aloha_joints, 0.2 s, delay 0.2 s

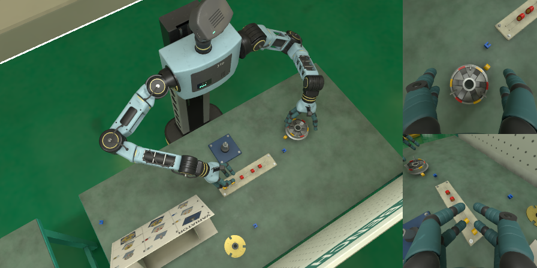R joints 60 72 -70 120 87 -38 77, 498 -146 139, 44 63 -64, 82 -57 0, 12, tips 19 -15 130, 19 13 130, -19 15 129, -19 -15 130. L joints -1 55 4 124 66 -83 78, 447 289 94, 36 -29 -89, -63 -77 -1, 112, tips 19 66 131, 19 -66 131, -19 -66 131, -19 66 131. Torso joints 684. Base. Camera 760 -418 1463, -35 19 -92, 52 85 -2
[-0.020, 0.958, 0.072, 2.160, 1.159, -1.454, 1.361, 1.00, 0.019, 0.066, 0.131, 0.019, -0.066, 0.131, -0.019, -0.066, 0.131, -0.019, 0.066, 0.131, 1.042, 1.248, -1.223, 2.092, 1.526, -0.655, 1.341, 0.11, 0.019, -0.015, 0.130, 0.019, 0.013, 0.130, -0.019, 0.015, 0.129, -0.019, -0.015, 0.130, 0.684, 0.000, 0.000, 0.000]

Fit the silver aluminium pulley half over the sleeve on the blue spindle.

[-0.037, 0.949, 0.062, 2.152, 1.138, -1.432, 1.350, 1.00, 0.019, 0.066, 0.131, 0.019, -0.066, 0.131, -0.019, -0.066, 0.131, -0.019, 0.066, 0.131, 1.041, 1.248, -1.223, 2.092, 1.527, -0.655, 1.341, 0.18, 0.019, -0.018, 0.131, 0.019, 0.018, 0.131, -0.019, 0.019, 0.131, -0.019, -0.018, 0.131, 0.684, 0.000, 0.000, 0.000]
